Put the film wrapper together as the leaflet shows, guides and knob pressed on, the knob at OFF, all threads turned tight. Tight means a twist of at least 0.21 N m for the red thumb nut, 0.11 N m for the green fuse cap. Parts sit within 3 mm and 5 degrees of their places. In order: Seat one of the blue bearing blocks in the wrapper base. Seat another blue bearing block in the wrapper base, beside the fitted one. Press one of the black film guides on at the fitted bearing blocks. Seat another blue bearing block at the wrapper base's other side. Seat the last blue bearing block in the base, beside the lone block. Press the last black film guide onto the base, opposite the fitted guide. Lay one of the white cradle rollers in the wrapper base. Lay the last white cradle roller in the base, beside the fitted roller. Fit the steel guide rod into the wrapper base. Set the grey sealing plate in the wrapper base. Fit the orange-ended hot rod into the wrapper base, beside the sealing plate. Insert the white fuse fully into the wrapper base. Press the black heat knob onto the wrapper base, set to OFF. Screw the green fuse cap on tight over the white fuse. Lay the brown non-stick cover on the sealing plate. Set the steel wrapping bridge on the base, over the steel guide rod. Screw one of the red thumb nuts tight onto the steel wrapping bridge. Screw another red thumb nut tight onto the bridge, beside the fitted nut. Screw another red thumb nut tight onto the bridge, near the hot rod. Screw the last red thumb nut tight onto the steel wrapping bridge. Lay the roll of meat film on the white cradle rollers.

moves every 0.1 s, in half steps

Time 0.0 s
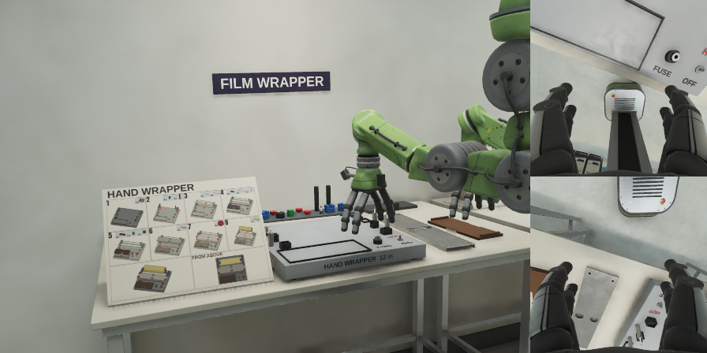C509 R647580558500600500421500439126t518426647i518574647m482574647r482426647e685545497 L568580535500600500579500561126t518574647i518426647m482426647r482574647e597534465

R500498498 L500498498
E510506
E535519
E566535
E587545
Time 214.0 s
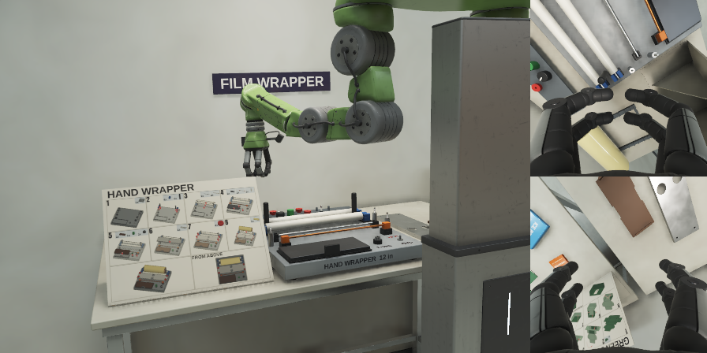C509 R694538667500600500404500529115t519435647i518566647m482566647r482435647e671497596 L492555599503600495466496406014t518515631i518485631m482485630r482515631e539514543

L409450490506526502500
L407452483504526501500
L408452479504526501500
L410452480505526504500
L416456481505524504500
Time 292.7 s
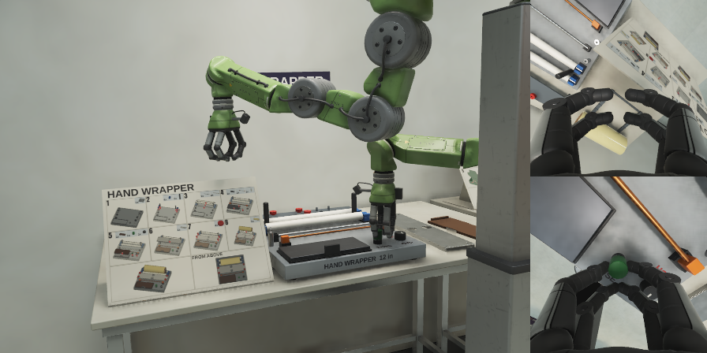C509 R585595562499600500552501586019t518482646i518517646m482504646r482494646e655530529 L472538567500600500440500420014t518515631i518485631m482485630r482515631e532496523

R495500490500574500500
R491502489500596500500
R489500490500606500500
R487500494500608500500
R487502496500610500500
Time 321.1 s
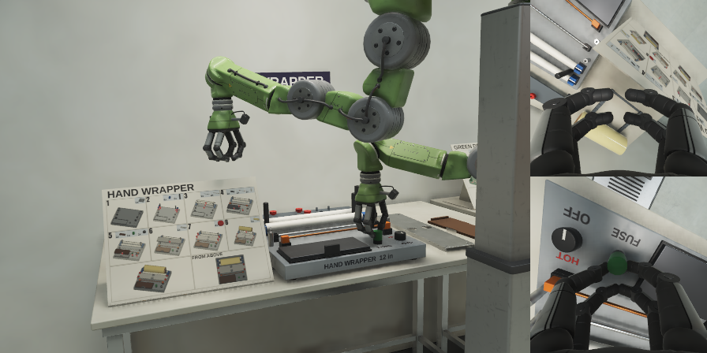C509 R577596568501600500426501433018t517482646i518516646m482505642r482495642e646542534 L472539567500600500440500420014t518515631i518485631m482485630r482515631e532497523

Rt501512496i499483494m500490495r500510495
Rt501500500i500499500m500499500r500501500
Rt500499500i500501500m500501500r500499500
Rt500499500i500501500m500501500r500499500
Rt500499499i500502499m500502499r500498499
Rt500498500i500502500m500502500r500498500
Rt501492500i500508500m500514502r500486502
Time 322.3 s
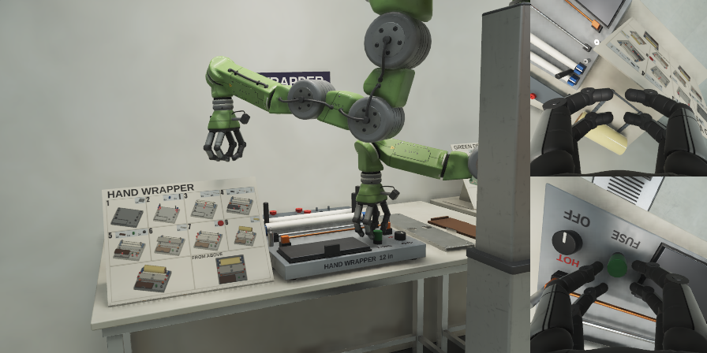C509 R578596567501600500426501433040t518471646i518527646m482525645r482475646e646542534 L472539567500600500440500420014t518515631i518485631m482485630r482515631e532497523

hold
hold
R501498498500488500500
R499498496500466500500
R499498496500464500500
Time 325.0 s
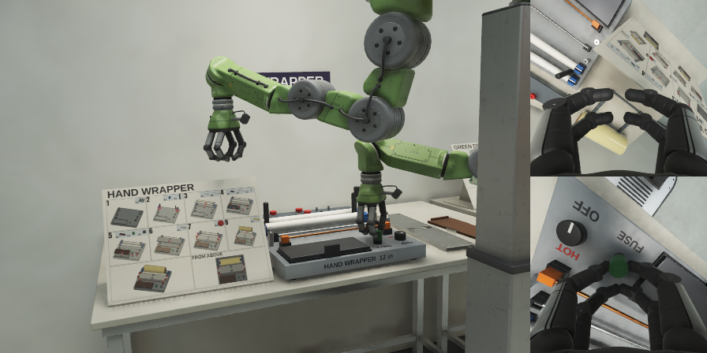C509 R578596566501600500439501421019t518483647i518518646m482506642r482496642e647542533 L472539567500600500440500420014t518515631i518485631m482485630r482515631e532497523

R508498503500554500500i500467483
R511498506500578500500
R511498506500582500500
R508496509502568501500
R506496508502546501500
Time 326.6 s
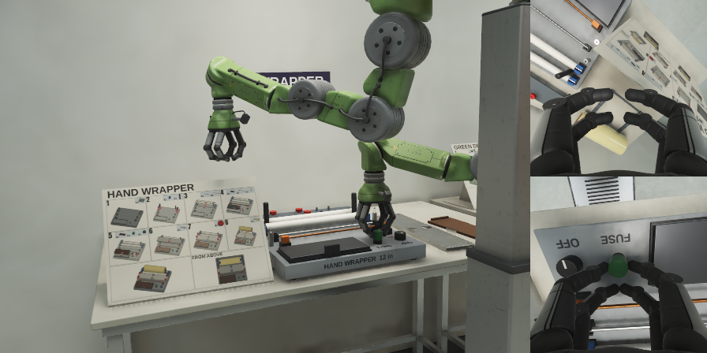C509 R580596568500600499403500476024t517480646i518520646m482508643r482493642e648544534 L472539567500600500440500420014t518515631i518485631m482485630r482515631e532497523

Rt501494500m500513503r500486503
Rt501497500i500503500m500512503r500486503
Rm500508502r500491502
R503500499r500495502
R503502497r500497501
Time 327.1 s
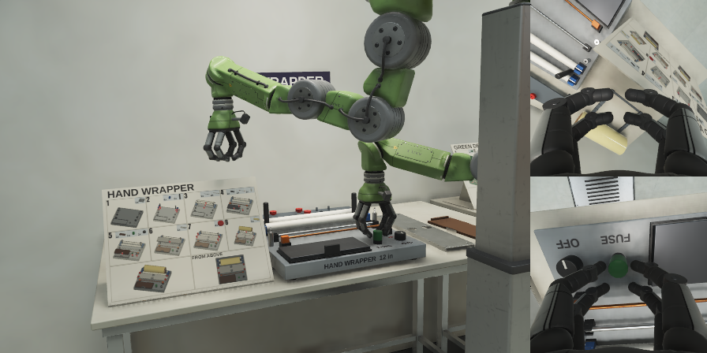C509 R580596568500600499403500476034t518475647i518525646m482523646r482477646e648544534 L472539567500600500440500420014t518515631i518485631m482485630r482515631e532497523

Rm500502500
hold
hold
R503484499
R503470499
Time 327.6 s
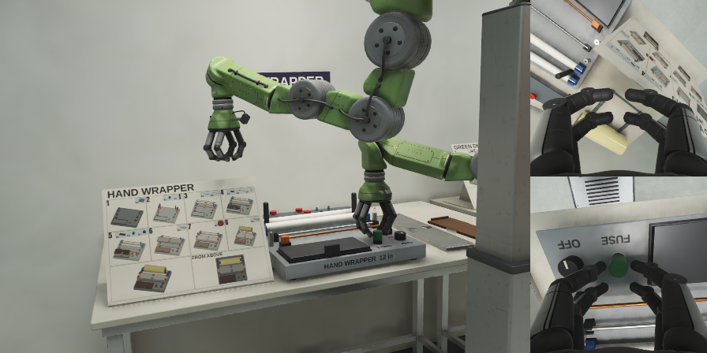C509 R580594568500600499403500476033t518475647i518525646m482525646r482476646e648544533 L472539567500600500440500420014t518515631i518485631m482485630r482515631e532497523

R503464499
R503466499
R503478499
hold
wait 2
Rt500498501i500502501m500502501r500497501
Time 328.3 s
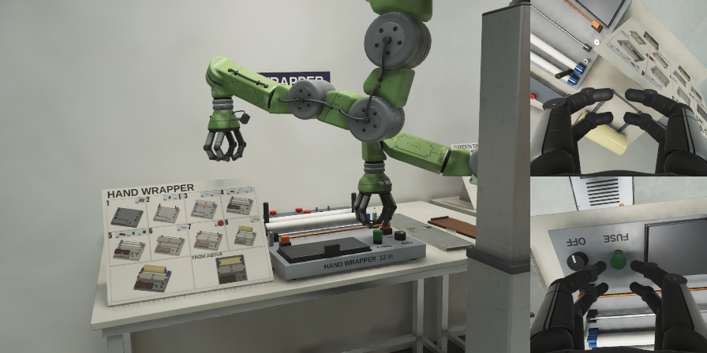C509 R580588568500600499403500476033t518475647i518525646m482525646r482476646e647542534 L472539567500600500440500420014t518515631i518485631m482485630r482515631e532497523

Rt500486504i500514504m500514504r500485504
Rt500471504i500532504m500532504r500468504
Rt500458500i500543500m500543500r500457500
Rt500467497i500537496m500537496r500463496
Rt500479496
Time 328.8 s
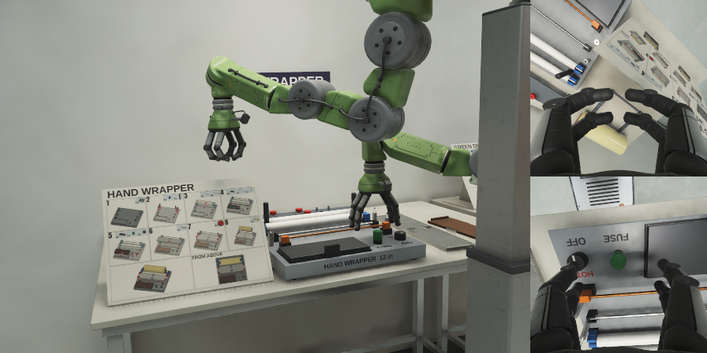C509 R580588568500600499403500476120t518432649i518568648m482568648r482432648e647542534 L472539567500600500440500420014t518515631i518485631m482485630r482515631e532497523

Rt500491497
hold
Rt500497499m500501500
Rt500499500
hold
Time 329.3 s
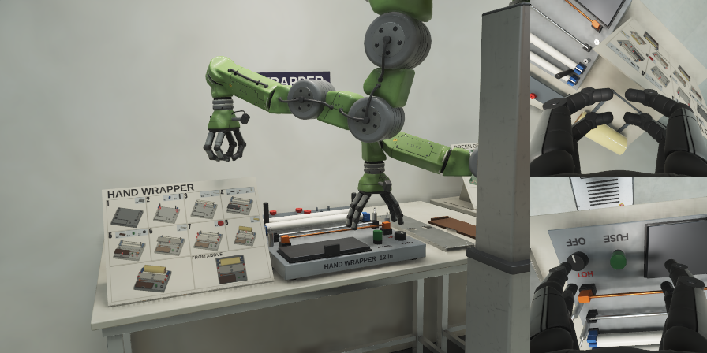C509 R580588568500600499403500476126t518426646i518574646m482574646r482426646e647542534 L472539567500600500440500420014t518515631i518485631m482485630r482515631e532497523

R504488499t500509500i500494500m500493500r500506500
R508470501t500513500i500488500m500488500r500512500
R530468506i500488500m500488500r500512500
R564482515t500509500i500489500m500489500r500511500
R592500522501498498500t500506500i500489500m500489500r500511500
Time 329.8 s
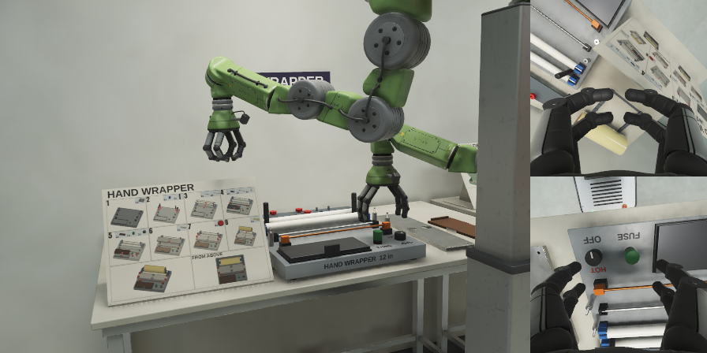C509 R586583569500600499403500476106t518439647i518561647m482561647r482439647e651541533 L472539567500600500440500420014t518515631i518485631m482485630r482515631e532497523

R602512528t500505500i500488500m500489500r500512500
R604520531500498500500t500505500i500488500m500489500r500511500
R603524532500498500500t500506500i500488498m500489498r500512498
R602524536501498498500t500507500i500488493m500489494r500512493
R600524540501496498500t500508500i500488488m500488489r500512489
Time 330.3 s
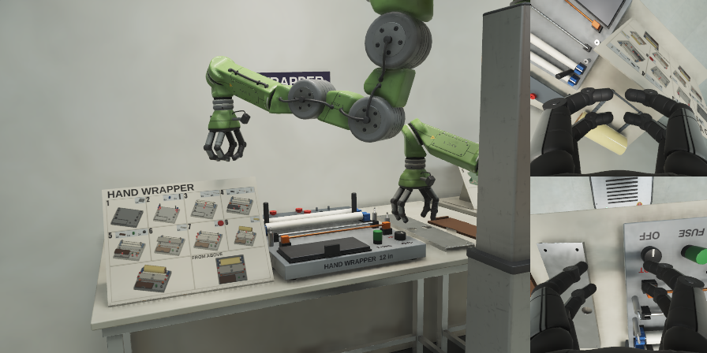C509 R615589579500600499404499473074t518450647i518540643m482541643r482460643e666543526 L472539567500600500440500420014t518515631i518485631m482485630r482515631e532497523

R600524542t500509498i500488486m500487486r500512486
R600524546503498499500t500509494i500489490m500489489r500511490
R597522551503498499500t500509491i500490495m500490494r500510494
R593524556501498498500t500509488i500490498m500491498r500510498
R589524562501498498500t500511489i500488499m500489499r500511499
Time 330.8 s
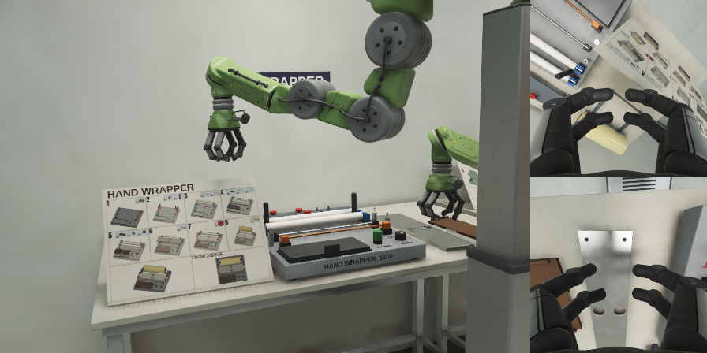C509 R640595593499600499404499471043t518465636i518524631m482525631r482476631e669544522 L472538567500600500440500420014t518515631i518485631m482485630r482515631e532497523

R585524567501496498500t500510493i500495500m500493500r500505500
R581522574t500508496i500495500m500495500r500505500
R574522580503498499500t500508499i500497500m500496500r500504500
R569522584503498499500t500508500
R566522587t500505500
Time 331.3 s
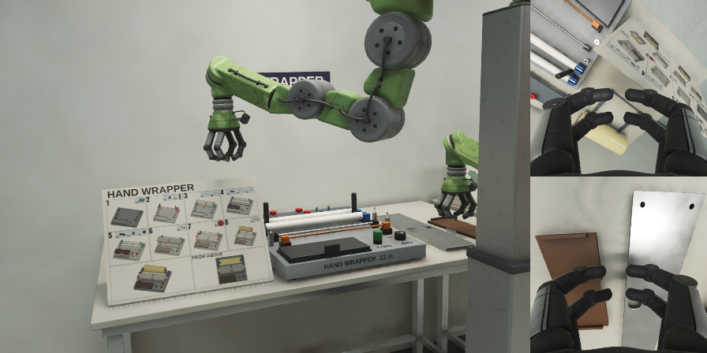C509 R659601613499600499405499469023t518478631i518517631m482517631r482483631e667544535 L472539567500600500440500420014t518515631i518485631m482485630r482515631e532497523

R566520587503496499500t500505500i500499500
R564520585t500504500m500499500
R554518573503498499500t500502499i500497499m500497499r500503499
R538516551t500505496i500490495m500490495r500510495
R522512529t500501499i500498499m500498499r500502499
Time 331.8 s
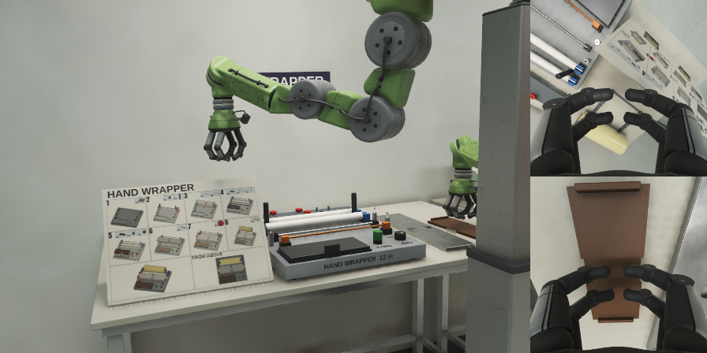C509 R673607631500600499406499467012t518484629i518512628m482512628r482489628e670542554 L472538567500600500440500420014t518515631i518485631m482485630r482515631e532497523

Rt500501501i500502501m500502501r500498501
hold
hold
Rr500498501
hold
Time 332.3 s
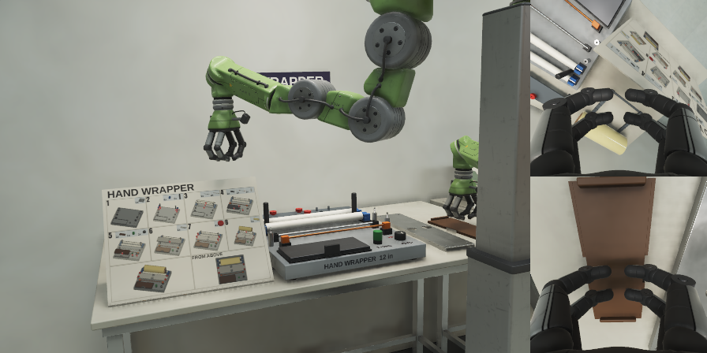C509 R673607632500600500406500467016t518484631i518515630m482515630r482485630e670541555 L472538567500600500440500420014t518515631i518485631m482485630r482515631e532497523

hold
hold
R503498499
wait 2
Rt500506500i500495500m500495500r500505500
hold
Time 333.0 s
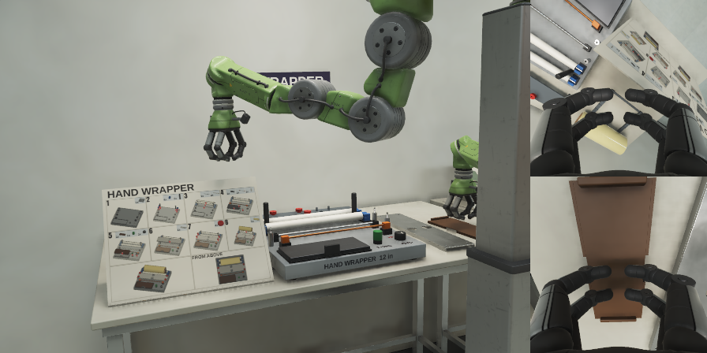C509 R673607632500600500406500467014t518485631i518515630m482515630r482485631e670541555 L472538567500600500440500420014t518515631i518485631m482485630r482515631e532497523

Rr500505500
Rt500504500i500495500m500495500r500505500
Rt500503500i500495500m500495500r500505500
Rt500503500r500505500
Rt500504500i500495500m500495500r500505500
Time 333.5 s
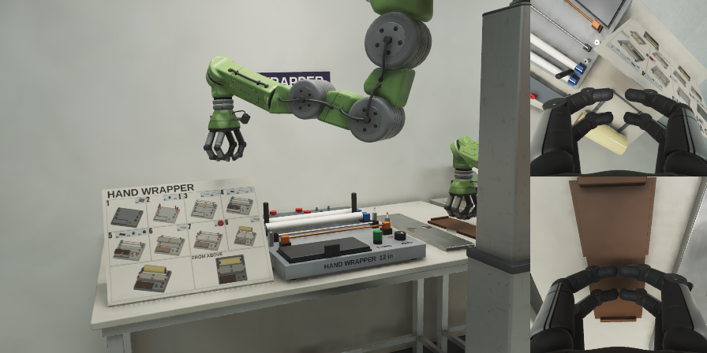C509 R673607632500600500406500467000t518492631i518508630m482508630r482492631e670541555 L472538567500600500440500420014t518515631i518485631m482485630r482515631e532497523

Rt500502500i500499500m500499500r500501500
R501506498t500503498i500494497m500494497r500506497
R501520498t500502498i500496498m500496498r500505497
R503528499
R502528501r500504498
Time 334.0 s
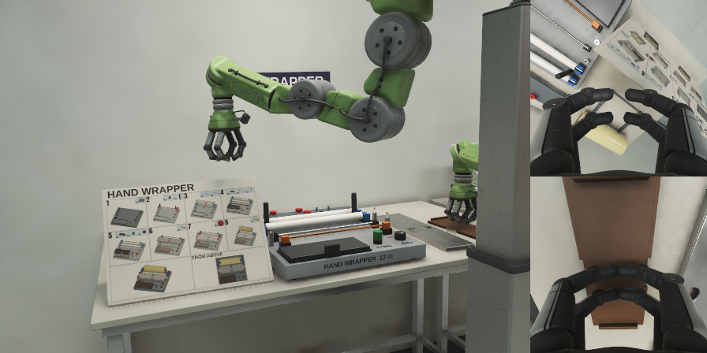C509 R673610632500600500406500467000t518493631i518506630m482506631r482494631e670542555 L472538567500600500440500420014t518515631i518485631m482485630r482515631e532497523

R502524501m500496498
R501520498
R501514496m500497498r500503498
hold
Rt500504497i500494496m500494496r500506496
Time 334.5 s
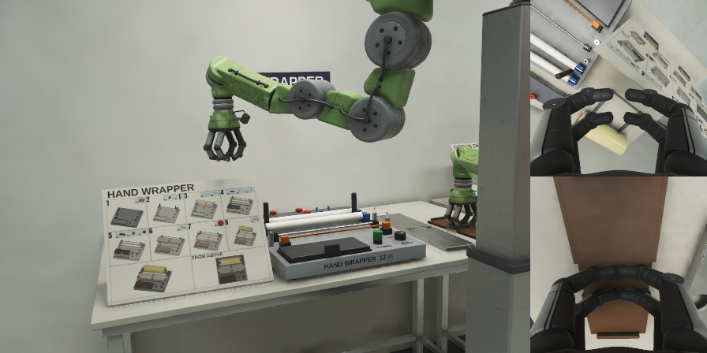C509 R673615632500600500406500467000t518494630i518506630m482506630r482494630e670543556 L472538567500600500440500420014t518515631i518485631m482485630r482515631e532497523

Rt500509494i500486491m500486491r500514491
Rt500513491i500481486m500480486r500520486
R495500496
R485500493
R480496491
R480490491
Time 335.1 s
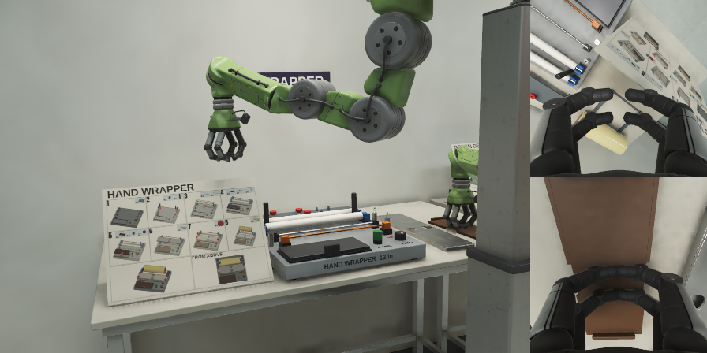C509 R670615631500600500406500467000t518495630i518505629m482505629r482495630e669543554 L472538567500600500440500420014t518515631i518485631m482485630r482515631e532497523

R485480495
R492470497
R499468497
R503470499
R503478499
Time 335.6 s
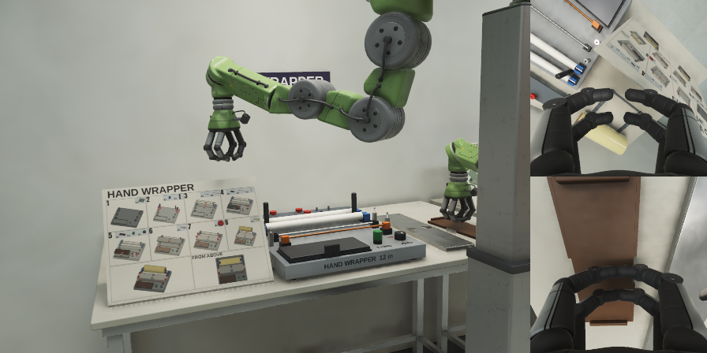C509 R668608631500600500406500467000t518495630i518505629m482505629r482495630e669542553 L472538567500600500440500420014t518515631i518485631m482485630r482515631e532497523

hold
Rt500508495i500487492m500487492r500514491
Rt500503498i500493496m500493496r500508496
R501498498t500499500i500499499m500499499r500501499
Rt500497499i500501499m500501499r500500499
Rt500494500i500506500m500505500r500495500
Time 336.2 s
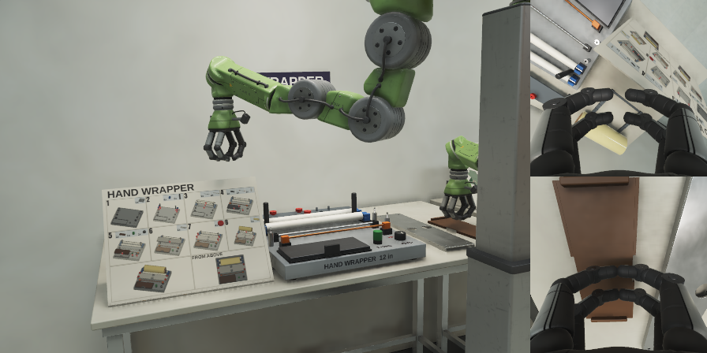C509 R668607631500600500406500467000t518492630i518506629m482507630r482494630e669542553 L472538567500600500440500420014t518515631i518485631m482485630r482515631e532497523

Rt500491500i500511501m500510500r500490500
Rt500491501i500511501m500511501r500489500
Ri500508501m500508501
Rt500498500
Ri500501500m500501500r500499500
hold
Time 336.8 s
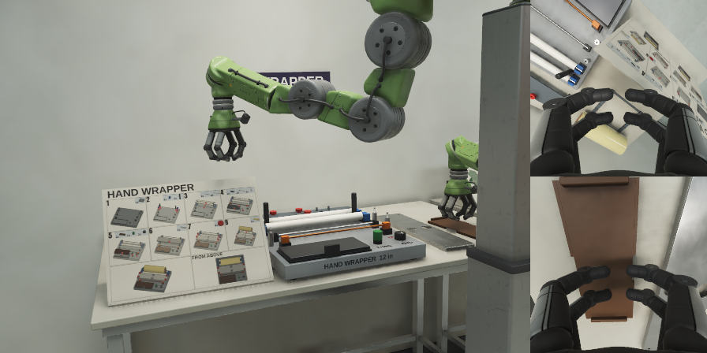C509 R668607631500600500406500467018t518483630i518517631m482517631r482483630e669542553 L472538567500600500440500420014t518515631i518485631m482485630r482515631e532497523

Rt500501500m500499500
Ri500499500
hold
Rm500499500r500501500
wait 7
R504494495500506500500t500499500i500501500m500501500r500499500
R507492492500514500500
R511492485500524500500e501496490
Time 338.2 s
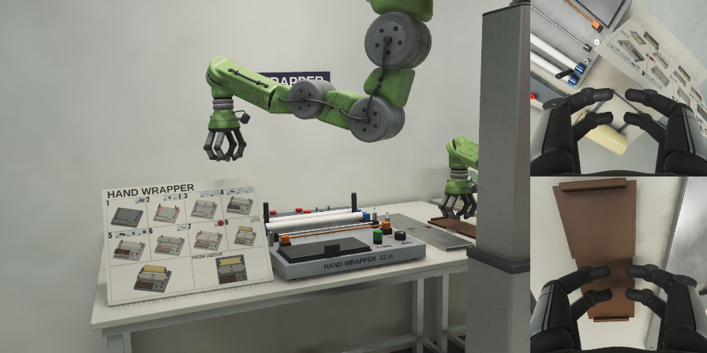C509 R669606630500600500404500472018t518483630i518517631m482517630r482483630e669542553 L472539567500600500440500420014t518515631i518485631m482485630r482515631e532497523

R513496479500532500500m500501500
R514496477500536500500
R514498477500536500500
R513496479500536500500
R514498477500536500500
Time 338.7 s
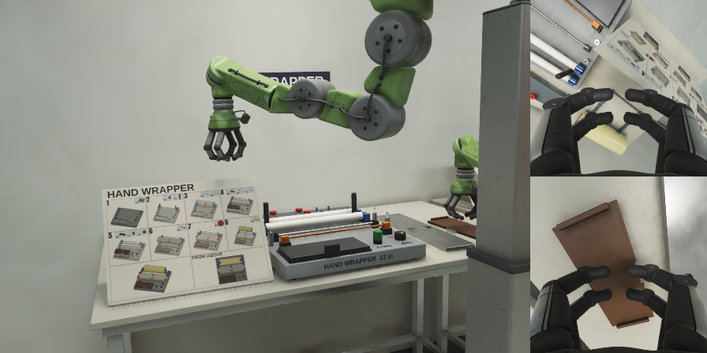C509 R672605625500600500400500503019t518483630i518517631m482517631r482483630e670543547 L472538567500600500440500420014t518515631i518485631m482485630r482515631e532497523

R514498477500536500500
R514500477500536500500
R514498477500534500500
R514498477500534500500
R514496477500536500500
